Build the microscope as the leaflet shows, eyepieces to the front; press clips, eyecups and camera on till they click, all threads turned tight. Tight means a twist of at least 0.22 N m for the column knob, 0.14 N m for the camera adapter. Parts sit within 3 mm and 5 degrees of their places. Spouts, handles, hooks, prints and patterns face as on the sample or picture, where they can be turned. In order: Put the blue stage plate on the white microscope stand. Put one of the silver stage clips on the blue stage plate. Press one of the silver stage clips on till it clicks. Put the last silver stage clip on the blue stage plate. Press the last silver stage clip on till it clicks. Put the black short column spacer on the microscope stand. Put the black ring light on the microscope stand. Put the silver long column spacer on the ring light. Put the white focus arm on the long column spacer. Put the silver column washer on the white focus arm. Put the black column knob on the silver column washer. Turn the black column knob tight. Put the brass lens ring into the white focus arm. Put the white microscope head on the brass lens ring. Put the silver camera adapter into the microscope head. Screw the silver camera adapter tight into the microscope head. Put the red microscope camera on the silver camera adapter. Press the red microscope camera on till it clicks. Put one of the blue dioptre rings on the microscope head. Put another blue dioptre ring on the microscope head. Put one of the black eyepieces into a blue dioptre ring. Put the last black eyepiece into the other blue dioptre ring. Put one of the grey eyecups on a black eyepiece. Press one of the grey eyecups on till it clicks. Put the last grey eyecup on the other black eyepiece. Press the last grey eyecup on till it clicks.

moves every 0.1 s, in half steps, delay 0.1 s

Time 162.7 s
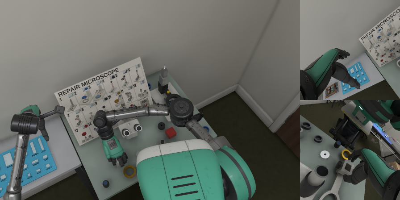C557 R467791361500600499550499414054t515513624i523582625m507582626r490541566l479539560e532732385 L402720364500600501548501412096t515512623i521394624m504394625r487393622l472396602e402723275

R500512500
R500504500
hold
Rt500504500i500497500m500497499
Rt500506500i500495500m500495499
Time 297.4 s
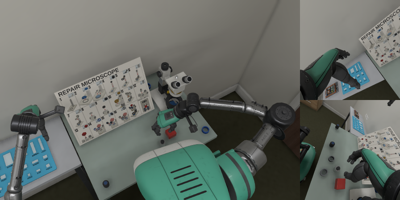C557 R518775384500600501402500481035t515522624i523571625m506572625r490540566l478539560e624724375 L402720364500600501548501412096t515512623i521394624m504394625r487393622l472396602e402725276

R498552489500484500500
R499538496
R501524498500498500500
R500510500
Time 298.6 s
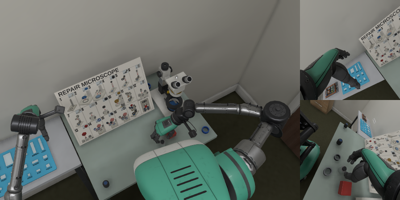C557 R517787382500600500404500471035t515522624i523572625m506572625r490540566l478539560e621726378 L402720364500600501548501412096t515512623i521394624m504394625r487393622l472396602e402725276

R502526501
R502532501
R501536498
R500532500
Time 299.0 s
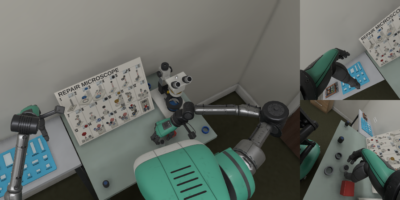C557 R517792382500600500404500471035t515522624i523572625m506572625r490540566l478539560e620727379 L402720364500600501548501412096t515512623i521394624m504394625r487393622l472396602e402725276

R500526500
R500516500
R500510500
hold
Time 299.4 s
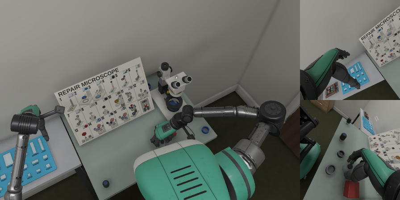C557 R517798382500600500404500471035t515522624i523572625m506572625r490540566l478539560e619728379 L402720364500600501548501412096t515512623i521394624m504394625r487393622l472396602e402725276

hold
Rt500503500i500498500m500498500
Rt500506500i500496500m500496500
hold
Rt500505500i500496500m500496500
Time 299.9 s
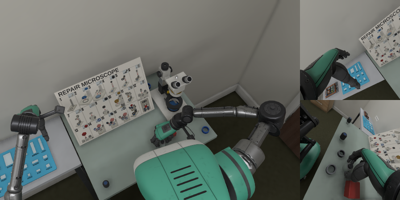C557 R517798383500600500404500471031t515524624i523570625m506570625r490540566l478539560e619728380 L402720364500600501548501412096t515512623i521394624m504394625r487393622l472396602e402725276

Rt500504500i500496500m500496500
Rt500504500m500496500
Rt500501499i500501500m501500500
Rt500505498i500499499m500499499r500500499l500500499
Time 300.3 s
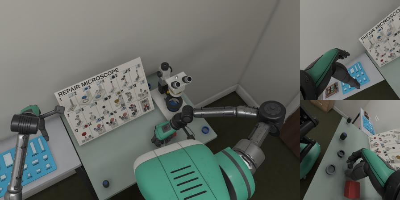C557 R517798383500600500404500471023t515528625i523566625m506566625r490540566l478539560e619728380 L402720364500600501548501412096t515512623i521394624m504394625r487393622l472396602e402725276

Rt501510497i500497499m500497498r500500497l501500497
Rt501511497i499495499m500495498
Ri499495499r500500497
Rr500500497l501500497
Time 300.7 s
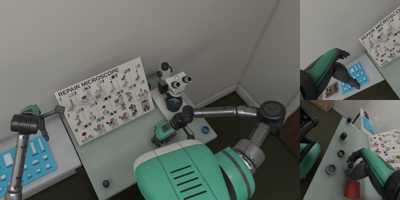C557 R517798383500600500404500471022t515530624i523567625m506567625r490540564l479539557e619728380 L402720364500600501548501412096t515512623i521394624m504394625r487393622l472396602e402725276

hold
Rr500500497
Rt501509498r500500497l500500498
hold
Rr500501497l500500498 Lr500502500
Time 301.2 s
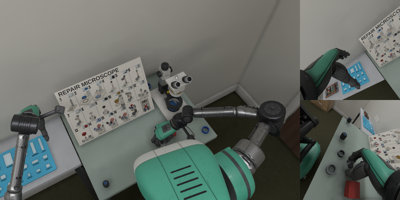C557 R517798383500600500404500471022t515530624i523567625m506567625r490540560l479539554e619728380 L402720364500600501548501412096t515512623i521394624m504394625r487393622l472396602e402725276

Li501500500m501500500r500520501l501508504
Li502500500r501552487l503537506
Rr499501499l500501499 Li502500500m502500500r502563458l507561486
Lr502543447l506555457
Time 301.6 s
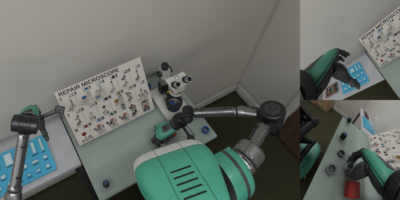C557 R517798383500600500404500471022t515530624i523567625m506567625r491541557l479539552e619728380 L402720364500600501548501412096t515512623i522395624m505394625r488417622l473408608e402725276

Lr502515460l505527453
Rr500502499l500501499 Li501500500r501501486
Lr500500498l500499493
Lt500498501i500503501m500503500r500500497l500499497
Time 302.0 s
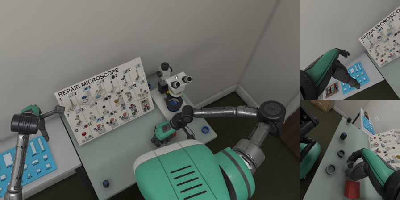C557 R517798383500600500404500471022t515530624i523567625m506567625r490542557l478540552e619728380 L402720364500600501548501412096t515512623i523394624m506394625r490460569l479462562e402725276

R501496498 L504498501501500498500t500495502i500506502
R501490498 L511498504501500496500t500481504i499512503m500509501l500500497
R500478500 L525498507505500493500t500497501i500503500m500504500l501500500
R501464504 L540500512508500490500t500493501i500502500m500504500r500500499l501500500
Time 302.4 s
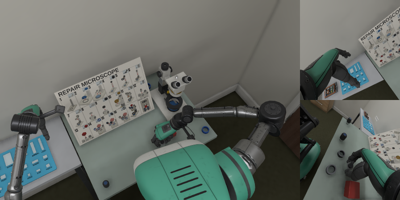C557 R517797382500600500404500471022t515530624i523567625m506567625r490543556l478541551e619728379 L403720365501600501548500412092t515506625i523401626m506398625r490460567l479461559e402725277

R497448516500498500500 L559498520510500484500t501475501i500510501m500513500r500500497l500500498
R495436528500496500500 L574498526512500479500t500501499i500502500m500504500r500499500l500500501
R492426542500494500500e489474509 L585498529514500473500t500506498i500500499m500502500r500500501l500500501
R489418551500494500500 L593500532516500472500t499513497i500496498m500499499
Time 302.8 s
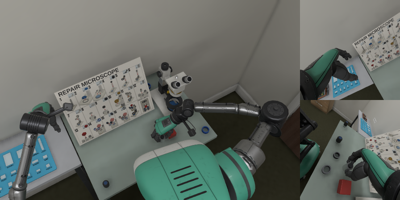C557 R516787386499600500405500470022t515530624i523567625m506567625r490543556l478541551e620726379 L415720369512599508548501412064t516488627i523409627m506409626r490460565l479461558e402726279

R487410557500494500500 L596500533517500470500t500503499i500500499
R487408557500492500500 L596500533517500470500t500498500i500503500e504508520
R487408557500492500500 L596498533516500472500t500486501i500507501m500507500r500499498l500500499e504510525
R489408557500492500500 L596498533516500472500t500500499i500501500m500500501r500499500l500501500e507516530
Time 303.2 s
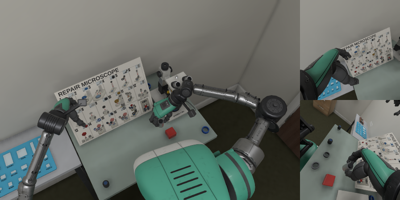C557 R514769397499600500406499465022t515530624i523567625m506566625r490543556l478541551e615720382 L436720376533592519549501413078t515500625i523407626m506408625r490460566l479461560e403729284

R489410557501492498500 L598502534517500470500t500494500i500503500m500504500r500500499l500500499e508520532
R487408557500494500500 L598500534517500470500t500506499i500498499m500497500r500500501l500500501
R489410557500494500500e452466517 L596502533517498470500
R495410562502492501500e448462516 L596500533517498470500
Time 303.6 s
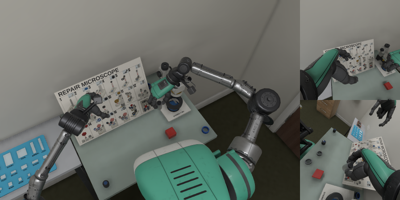C557 R511749409499600500409499460022t515530624i523567625m506566625r490543556l478541551e606714386 L458720384551581530549501413068t515494625i523410626m506411625r490460566l479461559e405732291

R511418565503492499500e454468511 L598502534516500472500
R528426567500492500500e459474509 L598504534518500472500m500499500l500500499
R550442568500492500500e470484507 L594514539519500470500
R568460568500492500500e479490505 L591522542517500468500
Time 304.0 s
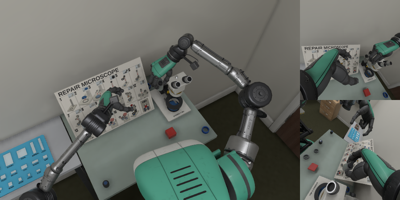C557 R513731423499600500411499454022t515530624i523567625m506566625r490543556l478541551e597707389 L480720392566564539550501413075t515498624i523408625m506408625r490459566l478461560e409737301

R575480560501492498500e488498504 L584538550517500468500
R572496550501494498500e497504501 L575548553519498469500
R552516533e506506500 L563560558519498469500
R530530517501498498500 L554570559517498468500
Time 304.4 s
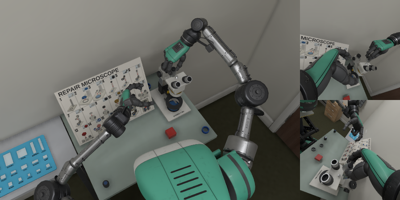C557 R528726436499600500414499449022t515530624i523567625m506566625r490543556l478541551e594707390 L498726403579541546550501413075t515498624i523408625m506408625r490459566l478461559e416749310

R511526506 L547578561517498470500
R501516503 L544580562516498472500
R500506500 L542580561516498472500
L543576559515498474500
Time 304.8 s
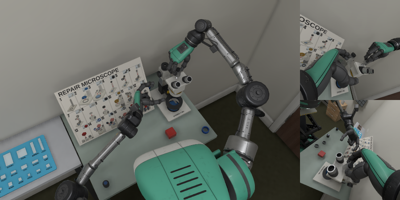C557 R532731438500600500415499448022t515530624i523567625m506566625r490543556l478541551e596708390 L510740416585517549550500413075t515498624i523408625m506408625r490459566l478461559e429769313

L547558552511498481500
L550534545506498489500
L549514536
L543506530
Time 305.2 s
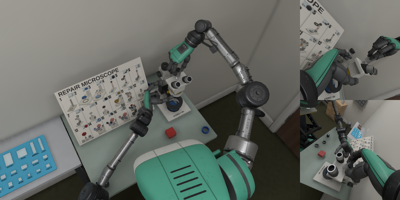C557 R532732438500600500414500448022t515530624i523567625m506566625r490543556l478541551e596709390 L520752427587500550550500413075t515498624i523408625m506408625r490459566l478461559e447781315

L533502522e533496520
L524500515e523494514
L516500510e516496510
L509498505
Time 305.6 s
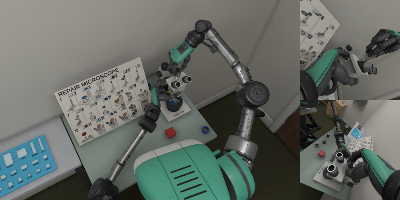C557 R532732438500600500414500448022t515530624i523567625m506566625r490543556l478541551e596708390 L527752432586500550550500414075t515498624i523408625m506408625r490459566l478461559e455781319

hold
L500498500
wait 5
L499498497
hold
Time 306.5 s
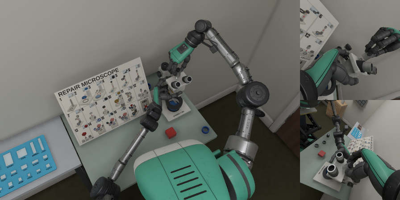C557 R532732438500600500414500448022t515530624i523567625m506566625r490543556l478541551e596708390 L529752433586500551551500414075t515498624i523408625m506408625r490459566l478461559e457781320

hold
hold
Lt500495500i500506500m500505500
hold
Lt500495500i500506500m500505500
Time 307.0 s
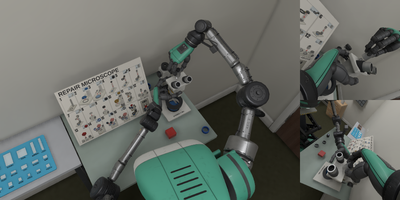C557 R532732438500600500414500448022t515530624i523567625m506566625r490543556l478541551e596708390 L529752433586500551551500414071t515496624i523411625m506410625r490459566l478461559e457781320

Lt500495500i500506500m500505500
Lt500495500i500506500m500505500
Lt500495500i500505500m500505500
Lt500495500i500499500m500505500
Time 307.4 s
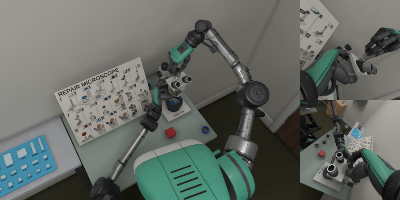C557 R532732438500600500414500448022t515530624i523567625m506566625r490543556l478541551e596708390 L529752433586500551551500414059t515490624i523417625m506416625r490459566l478461559e457781320

Lt500496500i500499500m500505500
Lt500496500i500503500m500502500
Lt501485498i500509499m500507498r500500497l501500498
Rt500508498m499495498l500501500 Lt501474496i499514499m500513497
Lt502471494i499515498m500514496r500500497l501499497
Lt502470494i499516498m500516496r500500497
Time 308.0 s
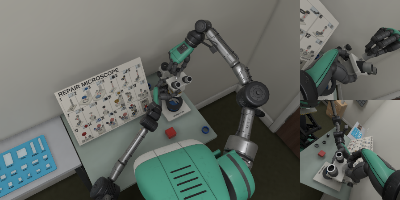C557 R532732438500600500414500448022t515530624i523567625m506566625r490543556l478541551e596708390 L529752433586500551551500414053t515487624i524419625m506419625r490460564l479461558e457781320

Lt502471494l501500498
Lr500500497l500500498
Lr500500497l500500498
hold
Lr500499497l500499498
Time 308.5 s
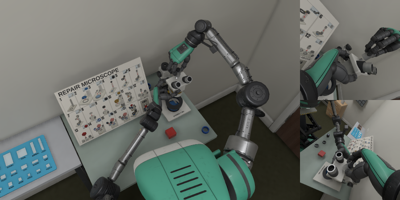C557 R532732438500600500414500448022t515530624i523566625m505566624r490543556l478542551e596708390 L529752433586500551551500414052t515487624i524419625m506419625r490460560l479460554e457781320

R500502500498500499500
R500506500
R499510497498500499500 Lr499499498l500499498
R499510497498500499500
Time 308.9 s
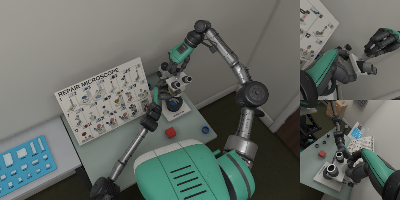C557 R532732438500600499414499448022t515530624i523566625m505566624r490543556l478542551e595709390 L529752433586500551551500414052t515487624i524419625m506419625r491459558l479459552e457781320

R500510500
R500508500
R501506498
hold
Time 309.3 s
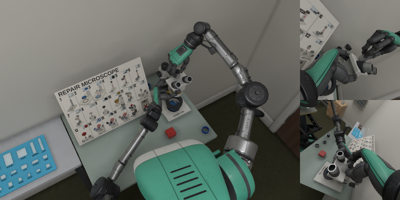C557 R532735438500600498414499448022t515530624i523566625m505566624r490543556l478542551e596710390 L529752433586500551551500414052t515487624i524419625m506419625r490458556l478458551e457781320

hold
R500500500
hold
Ri500494499
hold
R500500500500506500500t500511497i500493498m500494498
R501500498500534500500t500514496i499493498m500493498
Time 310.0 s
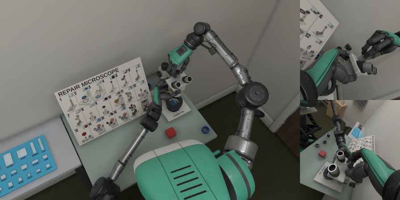C557 R532735438500600498414499449021t515530624i524566625m505566624r490543556l478542551e596710390 L529752433586500551551500414052t515487624i524419625m506419625r490458556l478458551e457781320

R501498498503566499500i499493498
R503498499503592499500t501515496e579504462
R501498498502606501500m500493498
R501498498502610501500
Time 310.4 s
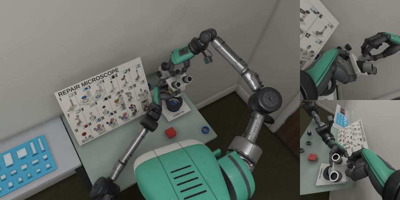C557 R532735438501600499401501488020t514530624i524565625m505566624r490543556l478542551e607711385 L529752433586500551551500414052t515486624i524419625m506419625r490458556l478458551e456781320

R499498497502612501500
R499498497502612501500e525490477
R499498497502612501500
R498498499502612501500 Lt503471494m499515497r500499500
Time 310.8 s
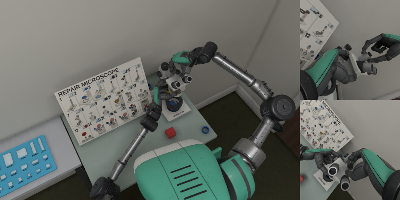C557 R532735438500600500430500572020t514530624i525565625m505566625r490543556l478542551e618712378 L529752433586500550550500414052t515487624i524419625m506419625r490458556l478458551e456781320

R498500499500612500500t503514496i498492498
R500498500500612500500e442448520
R499498502500612500500t502510497i499495498m500495498
R500498500499604497500t500503499i500498499m500499499e419444521
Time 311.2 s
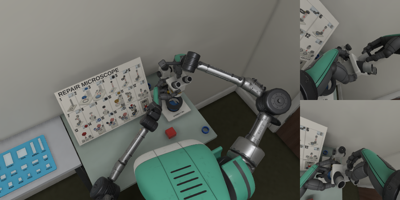C557 R531735438499600501505500600020t514530624i524565625m505565625r490543556l478542551e611704380 L529752433586500551551500414052t515486624i524419625m506419625r490457556l478458551e457781320

R500500500499584497500t499500500i500501500m500501500
R500498500501538498500t500499500i500502500m500502500
R502498501500488500500t500499500i500503500m500502500
R503500499498438499500t501498500i500503500m500503500
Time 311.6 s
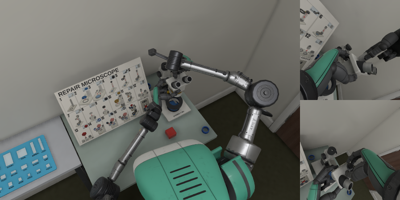C557 R531735438500600501547499588024t513527624i524566625m505567624r490543556l478542551e599696383 L529752433586500550550500414052t516487624i524419625m506419625r490457556l478458551e457781320

R503500499498404499500i500501500m500501500
R503500499500390500500e576550476
R503500499500388500500t500498500i500500501r500499502l500499501
R501498498499388502500t501498500i500501501m500501501r500498506l501498505
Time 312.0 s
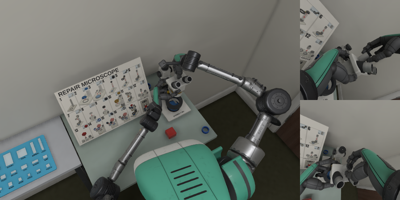C557 R531735438500600500491500600028t514526624i525568625m505569624r490543556l478542551e611704380 L529752433586500551551500414052t516487624i524419625m506419625r490457556l478458551e457781320

R500498500499388502500i499501500m501501501r500499505l500499503
R502498501501386503500i499501500r500499503l501499505e511520498
R502498501501386503500r500500502l501499504
R500498500499388502500r500500502
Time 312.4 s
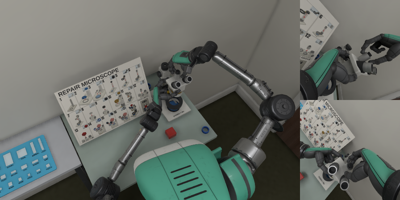C557 R532735438501600500415501553030t515524624i524569625m506569625r490541561l478540556e617712378 L529752433586500551551500414052t515487624i524419625m506419625r490457556l478458551e457781320

R500500500499388502500r500500502l500499502
R499498502499388502500r500500502l500500502e429488541
R497498501499396502500t500503500i500496500m500496500r500499503
R498498499499426502500t500505500i500495500m500495500
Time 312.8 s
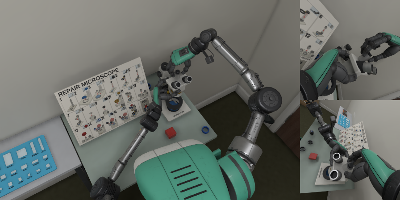C557 R532735438500600500403500474031t515524624i524570625m506569625r490541564l479539559e607711385 L529752433586500551551500414052t516487624i524419625m506419625r490457556l478458551e457781320

R501500498500466500500i500495500m500495500
R503498499501518498500t500504500m500499500
R503500499501560498500m500498499
R503500499500590500500t501509498i499495499m500495498r500500498l500500498e578506459
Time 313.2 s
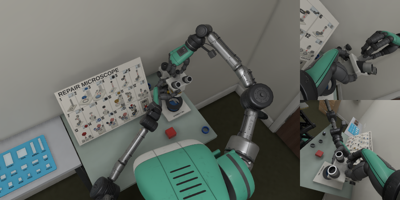C557 R531735438500600500407500463023t514528624i524566626m506566626r490540566l479539560e600710388 L529752433586500551551500414052t516487624i524420625m506419625r490457556l478458551e457781320

R503500499500606500500t502515495i499492497m499491496r500500497l501500497
R501498498502612501500t503516495i499491497m499490496
R501498498502614501500t502516495i499490497m499489496r500500497l501501497
R499498497501614503500r500500497e527492476
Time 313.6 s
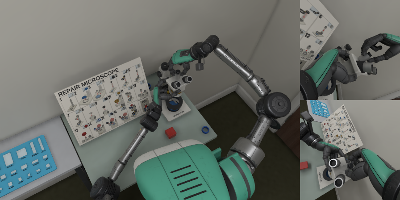C557 R532735438501600500407501538020t515530624i524565625m506565625r490540563l479539557e614712381 L529752433586500550550500414052t516487624i524420625m506419625r490457556l478458551e456781320

R499498497501612503500m500490497l500500498
R499498497502612501500r500500497l500500498
R498498499500612500500e462456512
R498498499500612500500r500501497l500501498
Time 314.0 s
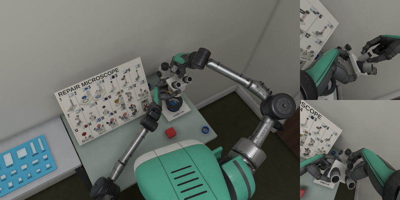C557 R532735438499600500465500594020t515530624i525565625m506565625r490540560l479540554e616709378 L529752433586500550550500414052t515487624i524420625m506419625r490457556l478458551e457780320

R498498499500610500500t502511497i498493498m500494498r500500499l500500499
R500498500501602498500t500503499i499498499m500498499r500500501l500500501e421450521
R500498500501584498500t500499500i500501500m500501500
R499498497500538500500i500502500m500502500
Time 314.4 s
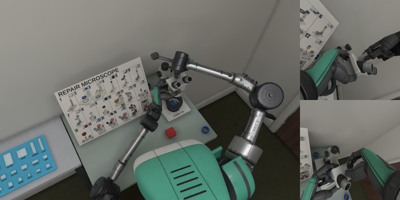C557 R531735438499600500532500595021t515528624i525564625m506564625r490540558l479540553e603698382 L529752433586500550550500414052t516487624i524420625m506419625r490457556l478458551e457781320

R501498498500488500500t500499500i500502500m500503500
R503500499500438500500t501499500i500503500m500503500
R503500499500404500500t500497500i500503500m500503500e576538477
R501498498500390500500
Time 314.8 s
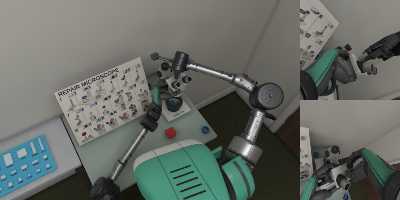C557 R531736438500600500522500598027t514526624i525568625m506568625r490540560l478540554e603699382 L529752433586500551551500414052t516487624i524420625m506419625r490457556l478458551e456781320

R501498498499386502500r500500501l500499501
R500500500499386502500m500501500r500500503l500500502
R502498501501386503500t501500500i499500500r500500504l500500502
R502498501501388503500e511520498
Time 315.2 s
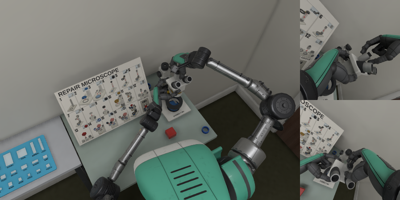C557 R532736438501600499443501582030t514524624i525569625m506570625r491540562l478540556e616709378 L529752433586500551551500414052t516487624i524420625m506419625r490457556l478458551e456781320

R502498501501388503500r500500503l500500502
R499496502499388502500
R499500502499388502500
R497500501499388502500l501499502e428490543
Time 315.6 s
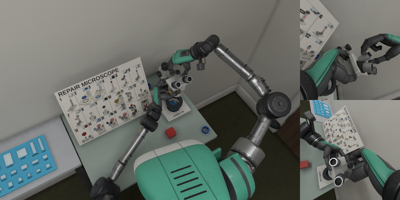C557 R532735438501600500401501514031t515524624i524570625m506570625r491540565l478540558e614711381 L529752433586500551551500414052t516487624i524420625m506419625r490457556l478458551e457781320

R498498499499396502500t500503500i500497500m500496500r500500501
R498496499499424502500t500504500i500495500m500495500
R500500500500458500500t500504500m500495500
R503500499500482500500t500504500i500495500
